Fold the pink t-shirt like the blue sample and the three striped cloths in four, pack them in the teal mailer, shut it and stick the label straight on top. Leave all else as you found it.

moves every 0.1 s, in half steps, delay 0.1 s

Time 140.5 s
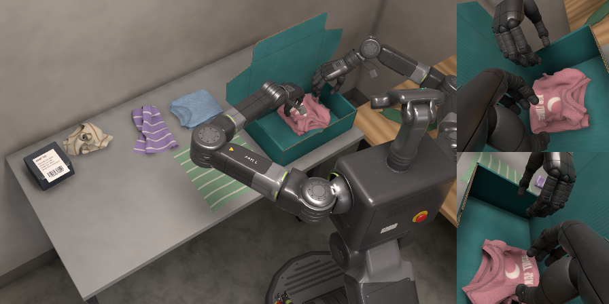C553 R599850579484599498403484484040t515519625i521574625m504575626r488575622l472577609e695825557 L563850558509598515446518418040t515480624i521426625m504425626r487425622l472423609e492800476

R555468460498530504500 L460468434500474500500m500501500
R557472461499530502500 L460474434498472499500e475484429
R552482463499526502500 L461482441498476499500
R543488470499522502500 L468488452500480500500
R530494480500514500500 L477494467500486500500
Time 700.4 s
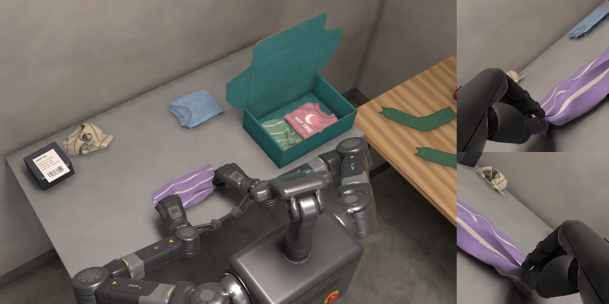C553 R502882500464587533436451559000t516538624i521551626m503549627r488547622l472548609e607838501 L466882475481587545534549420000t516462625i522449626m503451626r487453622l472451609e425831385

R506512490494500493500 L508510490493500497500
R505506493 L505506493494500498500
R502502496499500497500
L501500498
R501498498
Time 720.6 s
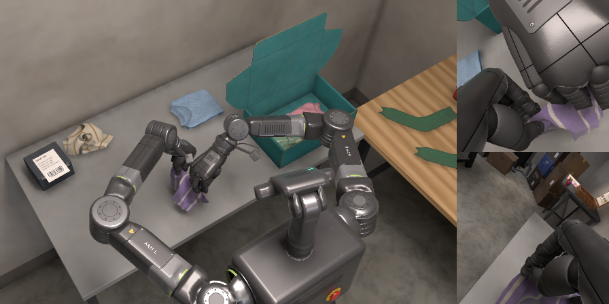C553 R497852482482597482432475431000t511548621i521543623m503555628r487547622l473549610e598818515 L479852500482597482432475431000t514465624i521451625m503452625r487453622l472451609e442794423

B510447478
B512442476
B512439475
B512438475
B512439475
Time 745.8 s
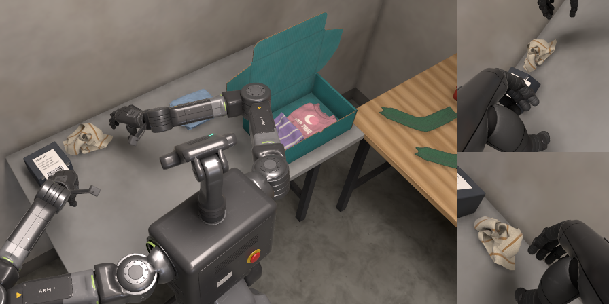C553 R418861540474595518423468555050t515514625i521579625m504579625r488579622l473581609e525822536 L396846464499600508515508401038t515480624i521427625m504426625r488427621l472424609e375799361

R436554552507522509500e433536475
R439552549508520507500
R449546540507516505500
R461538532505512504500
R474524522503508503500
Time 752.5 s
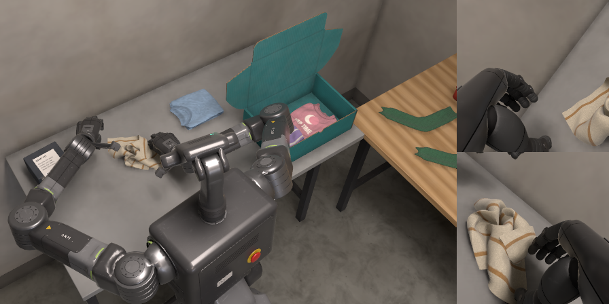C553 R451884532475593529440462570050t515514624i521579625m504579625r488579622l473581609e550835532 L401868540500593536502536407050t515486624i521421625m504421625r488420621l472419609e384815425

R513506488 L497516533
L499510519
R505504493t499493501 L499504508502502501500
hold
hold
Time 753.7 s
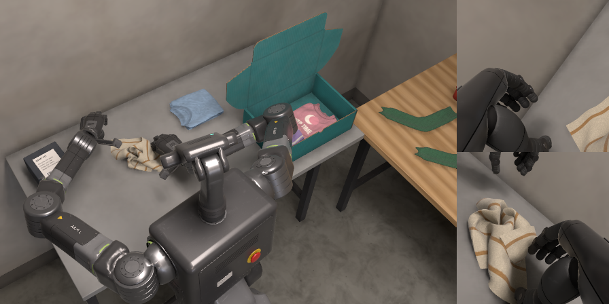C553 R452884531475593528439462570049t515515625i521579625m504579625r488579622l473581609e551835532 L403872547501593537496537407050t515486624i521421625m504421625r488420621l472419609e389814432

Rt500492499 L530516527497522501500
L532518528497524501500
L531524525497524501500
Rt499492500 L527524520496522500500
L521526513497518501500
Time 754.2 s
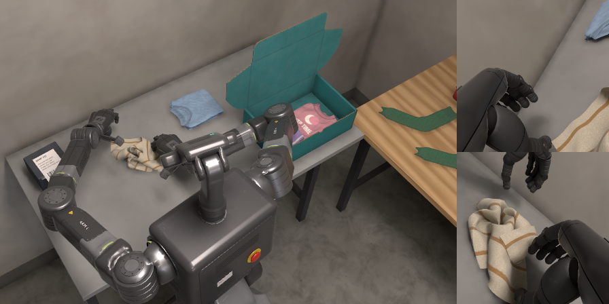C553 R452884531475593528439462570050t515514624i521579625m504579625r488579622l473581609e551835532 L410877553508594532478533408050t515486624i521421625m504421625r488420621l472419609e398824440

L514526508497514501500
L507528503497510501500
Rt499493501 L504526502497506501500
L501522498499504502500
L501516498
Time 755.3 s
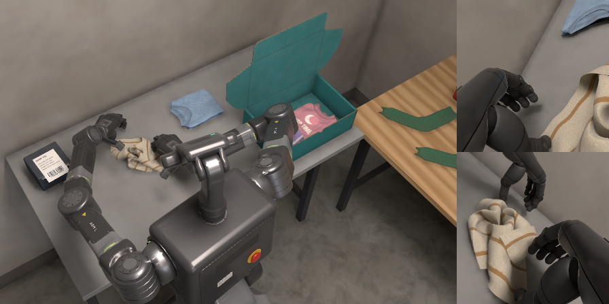C553 R452884531475593528439462570050t515514624i521579625m504579625r488579622l473581609e551835532 L413885554509595530470531410050t515485624i521421625m504421625r488420621l472419609e406831444

R513506490 L492502488t500501501
R519506486501498498500 L487502484501498498500
R526506483 L481500477t499503501
R529506482500496500500 L478502474500496500500t499504500
R532506479500496500500e528492496 L475502470502496501500t499505500e468494472
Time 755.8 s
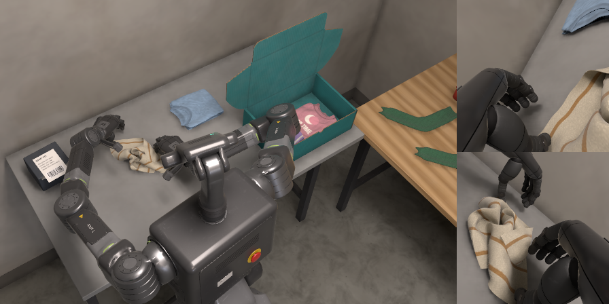C553 R456884528474593528438462569050t515514624i521579625m504579625r488579622l473581609e555835531 L410885551509595530471531410047t516483625i521421625m504421625r488420621l472419609e402831440

R532506479500496500500 L475502470502496501500t498506500
R534506479501496498500 L473500470500496500500
R534506479501496498500 L475502470501496498500t498506500
R534506479501496498500 L475502470501496498500
R532506479500496500500 L477502471t499506500
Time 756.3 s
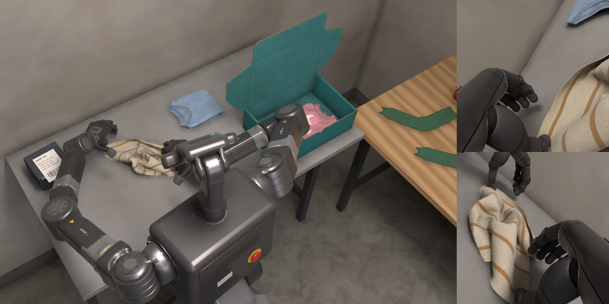C553 R464884524474593527436462567050t515514625i521579625m504579625r488579622l473581609e562833530 L404885545509595531474532409049t515485624i521421625m504421625r488420621l472419609e395830433

R527506481500496500500 L478502474500496500500
R524504484 L483502478
R515506489501498498500 L489502485
R512506492 L490502487
hold
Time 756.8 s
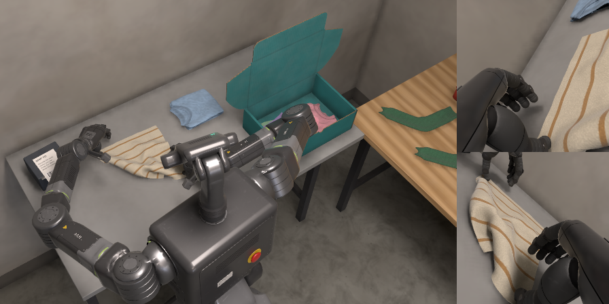C553 R468884521473593526434462565050t515514625i521579625m504579625r488579622l473581609e566832529 L400885541508595531476532408050t515486624i521421625m504421625r488420621l472419609e391830429

hold
Lt500504500
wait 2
L500496496t500511500i500494500m500494500r500494500l500494500
L500488496t500512500
L502474496497500501500t500511500i500495500
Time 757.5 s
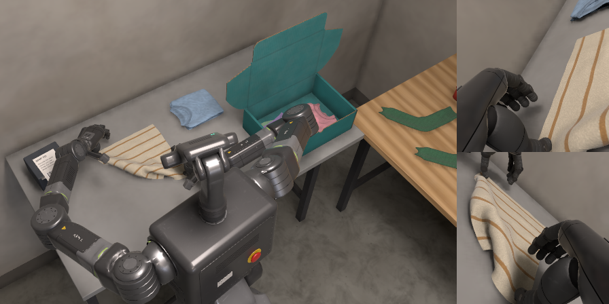C553 R469884521473593526434462565050t515514625i521579625m504579625r488579622l473581609e566832529 L400884541508595531476532408063t515494624i521416625m504416625r488416621l472413609e391829429

L503460497495500502500t500504500l500499500
L511450494492500503500t500497500
L518450488488500504500t500494500e486438503
L531452478486500503500e485430500
Rt500493500 L543456468483502504500
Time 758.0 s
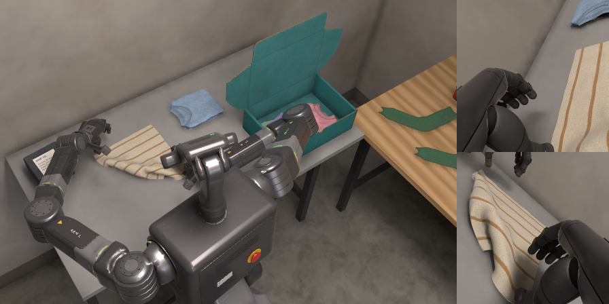C553 R468884521473593526434462565050t515514625i521579625m504579625r488579622l473581609e566832529 L403874538506597523475524406063t515493624i521415625m504415625r488414621l472412609e388817429

L556462458481504505500
Rt500493499 L563470452479504504500
L566480449479504504500e499440502
L565488453481504505500
L565494457481504505500
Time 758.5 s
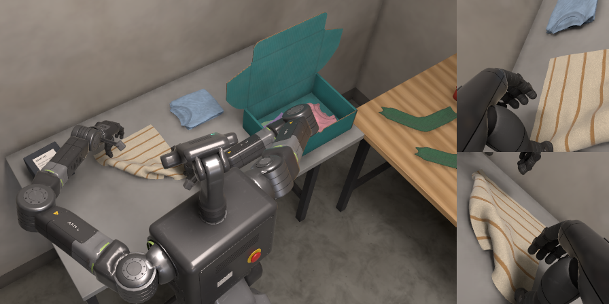C553 R469885521473593526434462565050t515514623i521579625m504579625r488579622l473581609e566832529 L418868527502600507472508404063t515492624i521415625m504415625r488414621l472412609e386802429

L563500461481502505500
Rt500494501 L561506462481502505500
L557510465483502506500
L551512469485502505500
Rt499494501 L542512476488502502500e515488517
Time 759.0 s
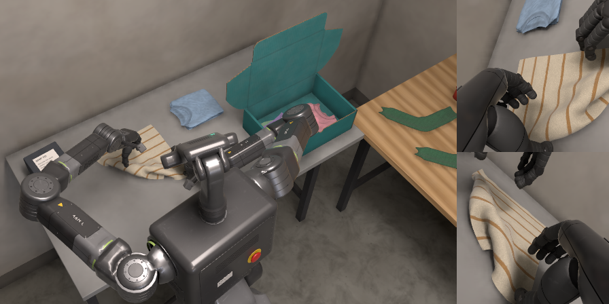C553 R469884521473593526434462565050t515514624i521579625m504579625r488579622l473581609e566832529 L433870517497600491470491405063t515492624i521415625m504415625r488414621l472412609e390796433

L528508483493500501500e511488511
Rt499494501 L518506488496500500500
L509502493497500501500
Rt499494500
hold
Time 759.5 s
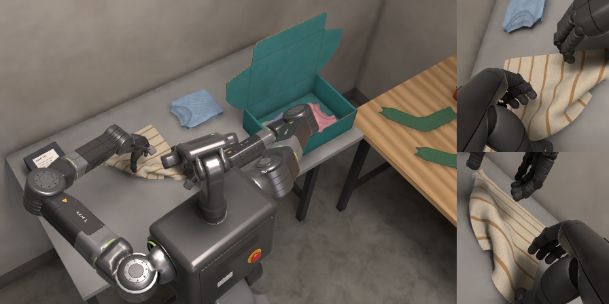C553 R469884521473593526434462565050t515514624i521579625m504579625r488579622l473581609e566832529 L436872515496599488470488405063t515492624i521415625m504415625r488414621l472412609e392795435

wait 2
L499502497
L498506499
L500514500
L502518501498500499500
L504526502497500501500
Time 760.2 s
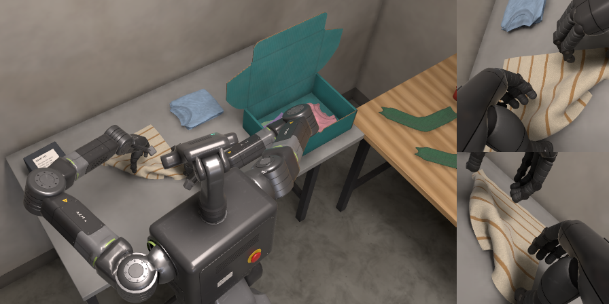C553 R469884521473593526434462565050t515514624i521579625m504579625r488579622l473581609e566832529 L436874516496599488470487405063t515492624i521415625m504415625r488414621l472412609e392797435

L503530503497500501500
L505534504
L503532503497500501500
L503528503
L501524503
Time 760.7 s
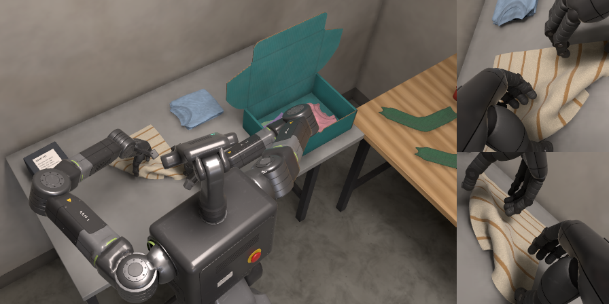C553 R469884521473593526434463565050t515514624i521579625m504579625r488579622l473581609e566832529 L437881517495599486470485406063t515492624i521415625m504415625r488414621l472412609e394802438

L502518501e506508507
L500510500500500500500e506500507
hold
hold
hold
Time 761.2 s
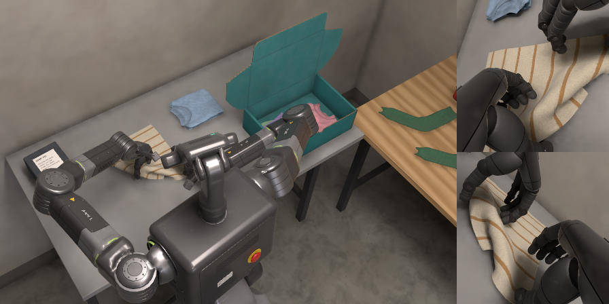C553 R469884521473593526434462565050t515514624i521579625m504579625r488579622l473581609e566832529 L437885517495599485470485406063t515492624i521415625m504415625r488414621l472412609e395802440

Lt500497500i500503500m500503500r500503500l500503500
L499496497t500495500i500506500m500505500r500505500l500505500
Lt500495500r500505500l500505500
L501494498t500495500i500505500m500505500r500505500l500505500
Lt500496500i500505500m500505500r500505500l500505500
Lt500496500i500505500m500505500r500505500l500505500
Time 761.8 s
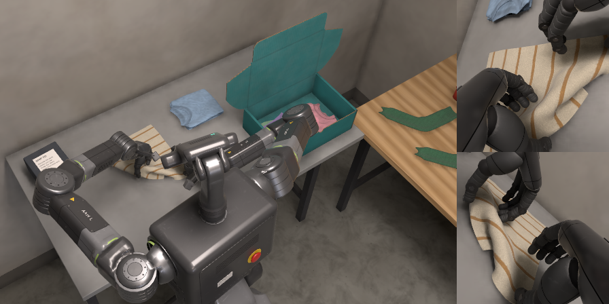C553 R469884521473593526434462565050t515514624i521579625m504579625r488579622l473581609e566832529 L437884517495599485470485406047t515485624i521423625m504423625r488422621l472421609e395802439

Lt500496500i500505500m500505500r500505500l500505500
L499498497t500496500i500505500m500505500r500505500l500505500
Rt500495500 Lt500496500i500505500m500505500r500505500l500505500
Lt500496500i500504500m500505500r500505500l500505500
Lt500496500i500504500m500505500r500504500l501505500
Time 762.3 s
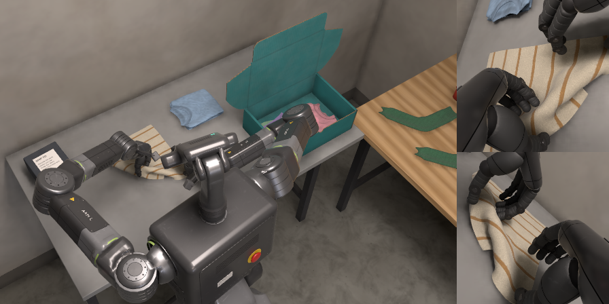C553 R469884521473593526434463565050t515515624i521579625m504579625r488579622l473581609e566832529 L437884517495599485470485406034t515479624i521431625m504431625r488430621l472429609e395802439

Lt500495500i500504500m500505500r500505500l501505500
Lt500495500i500504500m500505500r500504500l500505500
Lt500495500i500505500m500505500r500504500l500505500
Lt500495500i500505500m500505500r500504500l500505500
Lt500495500i500505500m500505500r500504500l500505500
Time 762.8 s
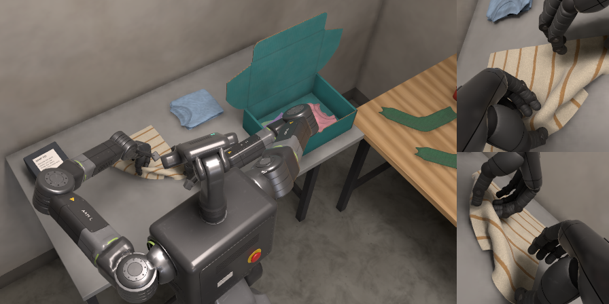C553 R469884521473593526434463565050t515515624i521579625m504579625r488579622l473581609e566832529 L437884517495599485470485406019t515472625i521438625m504438625r488437621l472437609e395802439

Lt500495500i500505500m500505500r500504500l500505500
Lt500495500i500505500m500506500r500505500l500505500
Lt500495500i500505500m500506500r500505500l500505500
Lt500495500i500505500m500506500r500505500l500505500
Rt499495501 Lt500495500i500506500m500506500r500505500l500505500
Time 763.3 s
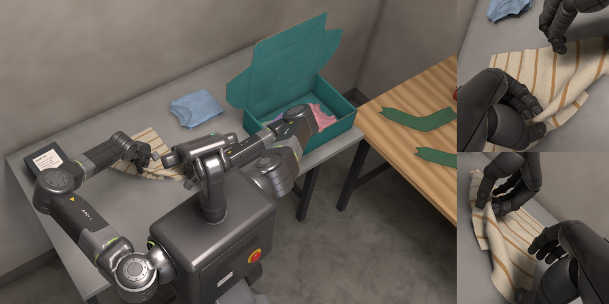C553 R469884521473593526434463565050t515515624i521579625m504579625r488579622l473581609e566832529 L437884517495599485470485406004t515465625i521445626m504447626r488444622l472445609e395802439

Lt500494500i500506500m500506500r500505500l500506500
Lt500494500i500506499m500505500r500505500
Lt500494499i500506498r500505500l501503500
Lt500492499r500505500
Lt500489497i499506498m501504498
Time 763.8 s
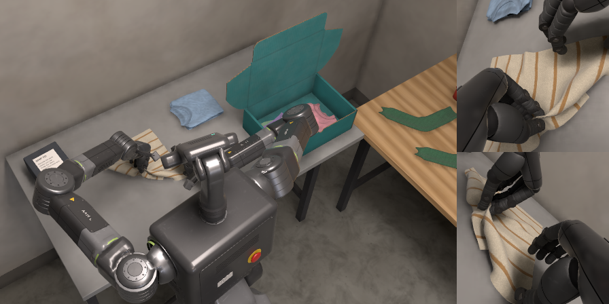C553 R469884521473593526434463565049t515515625i521579625m504579625r488579622l473581609e566832529 L437884517495599485470485406000t515462626i522449626m503451627r488452622l473451609e395802439

Rt500494500 Lt503472488i498515494m501509495
Lt506457475i497525488m502513492
Lt507453469i496528485m502515491
Lm503512492
Lt507454470m502513492
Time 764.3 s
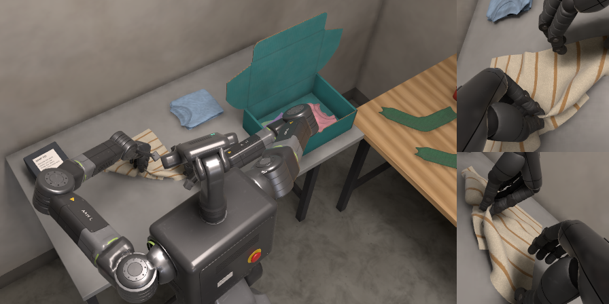C553 R469884521473593526434463565050t515515625i521579625m504579625r488579622l473581609e566832529 L437884517495599485470485406000t516459625i522448626m504453626r488453622l473451609e395802439

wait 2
L499496497
R499504497t499494500 L501490498
R497504497 L500482500497500501500
R494506498 L500476500
R493506497 L501470498497500501500
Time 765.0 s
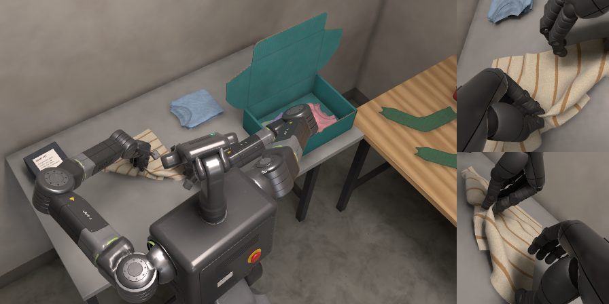C553 R468884521473593526434463565051t513513624i521579625m504579625r488579622l473581609e566832529 L437882517495599484470483406000t516459625i522448626m504453626r488453622l473451609e395801439

R490506498t501495500 L502464496497500501500
R487506499t503496500 L501460498496500500500
R486506498 L500458500496500500500
R486506498t504497500 L504460500496500500500
R488506497t504498500 L507460499496500500500
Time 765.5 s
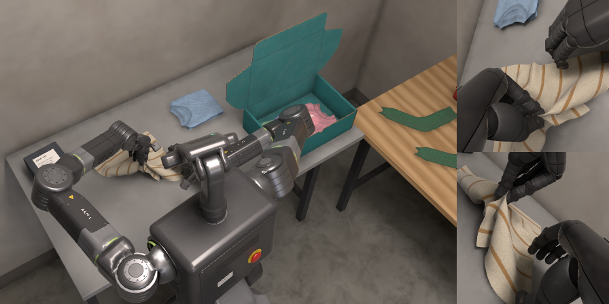C553 R465884521474593526434463565052t513512624i521579625m504579625r488579622l473581609e563834529 L438873517494598481470480407000t516459625i522448626m504453626r488453622l473451609e395796439

R490506498t504498501 L512460498495500502500
R490504498t504498501e488500504 L514462497495500502500e514472508
R490504498t504498501 L514468497
R492504499 L510472497496500500500
R494506498t502498500 L507480499
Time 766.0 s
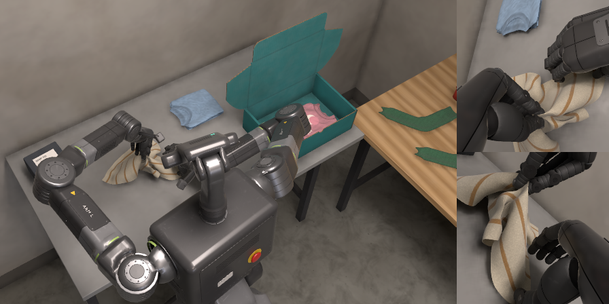C553 R463884521473593526434463565050t516514624i521579625m504579625r488579622l473581609e560834530 L441864517493597477471476407000t516459625i522448626m504453626r488453622l473451609e398791440

L504486500
Rt501498500
hold
R499504497t500498501
hold
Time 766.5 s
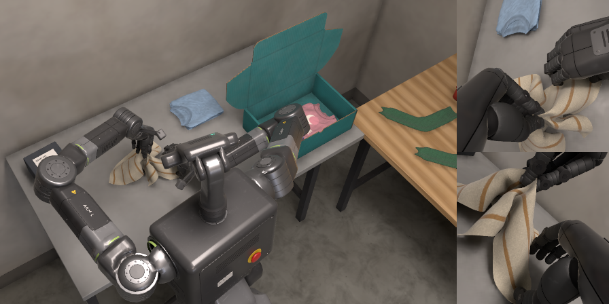C553 R463884521473593526434463565049t517515624i521579625m504579625r488579622l473581609e560834530 L442863517493597477471476408000t516459625i522448626m504453626r488453622l473451609e398790441

hold
Rt499497500
hold
Rt499496500
hold
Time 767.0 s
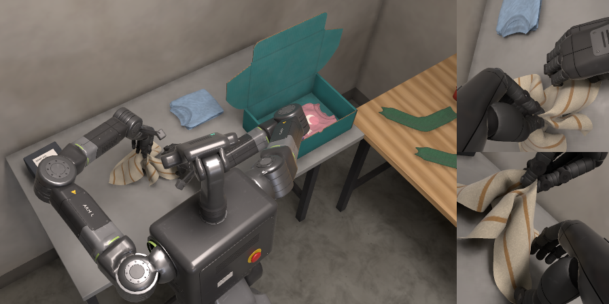C553 R462884521473593526434463565049t516515624i521579625m504579625r488579622l473581609e560834530 L442863517493597477471476408000t516459625i522448626m504453626r488453622l473451609e398790441

hold
Rt499496500
hold
hold
Rt498496500
hold
hold
R503504499
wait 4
L501500498
L502504501
R505504498t498496501 L500510504
R509504499 L500514511
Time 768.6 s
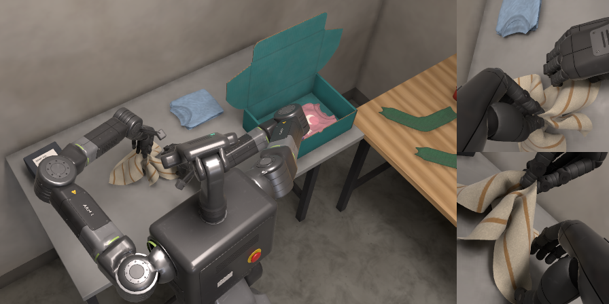C553 R462884521473593526434462565049t515515624i521579625m504579625r488579622l473581609e560834530 L442864518493597477471476408000t516459625i522448626m504453626r488453622l473451609e399791441

R512504498 L499522513
R512504498t497495500 L498528514
R512504496 L496532516502500501500
R514504497 L493532517504500500500
R514504497 L492534514507500499500
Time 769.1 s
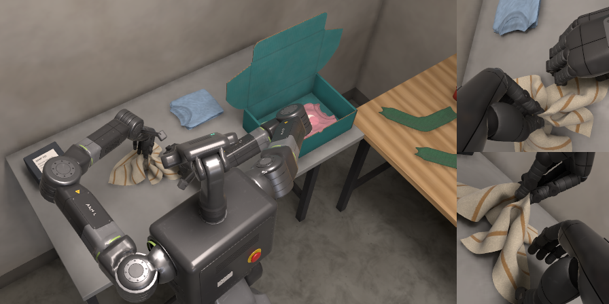C553 R465884521473593526434462565048t514516625i521579625m504579625r488579622l473581609e562833530 L441870521493597477471476407000t516459625i522448626m504453626r488453622l473451609e401797444

R514504497t499494500 L492534510510500497500e496520498
R514504497t499493500 L494534504512500496500e494516498
R514504497 L494532500512500496500
R512504498t500493500 L494530493512500496500
R510504497 L494524489510500497500
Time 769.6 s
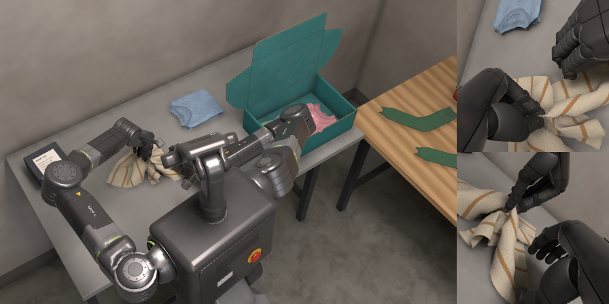C553 R467884521473593526434462565049t514515624i521579625m504579625r488579622l473581609e565832529 L440879524495599485470484406000t516459625i522448626m504453626r488453622l473451609e399801443

L497514490508500497500
Rt500493500 L499508493505500498500
L500504496
hold
R503504497
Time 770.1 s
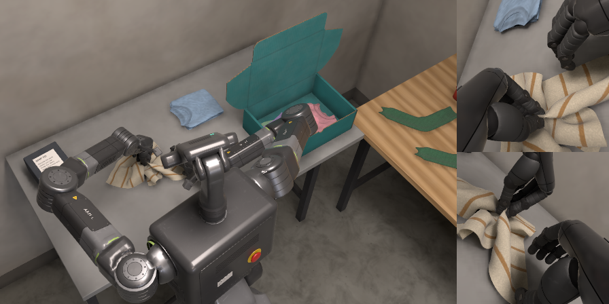C553 R468884521473593526434462565049t515515624i521579625m504579625r488579622l473581609e566832529 L439882523497599490470489405000t516459625i522448626m504453626r488453622l473451609e397803441

L499498497
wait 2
Lt506455471
Lt504467481i497518491m501504495r499493501l498494501
L499496497502500501500t501497496i499493500m500485500r499482502l497484502
L499496497503500499500t499523500i499478500m500474501r500474501l499472500
L500494496505500498500t499531501i499475499m500471501r500476499
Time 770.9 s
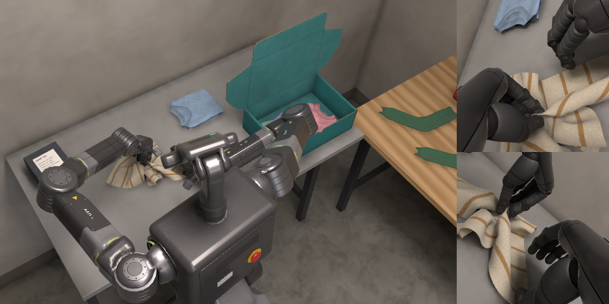C553 R468884521473593526434462565050t515515624i521579625m504579625r488579622l473581609e566832529 L439882523497600491470490405006t516460623i522440626m504439626r487436623l470435611e397803441

L499492493505500498500t499528501i499479498m500481499r501486498
L497488490507498499500t500511500i499491499m500492499r501492499l502493499
L496486490510498497500t500502500i500498500
L497482486512498496500r500498500
L494478483512498496500
